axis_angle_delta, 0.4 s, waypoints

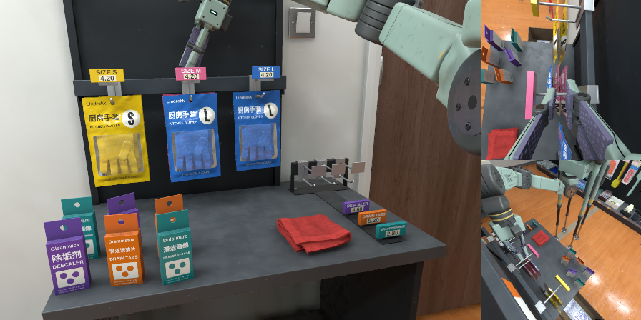R 841 161 1078, 18 40 -90, 97 -20 11, 14. Base. Camera 48 404 1056, 88 -41 -26, -43 -90 -2

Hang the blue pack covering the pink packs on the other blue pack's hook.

position: -2.0 -6.5 -1.4; rotation: 0.24 0.96 0.16 2.9
base: 0.0 0.0 0.0
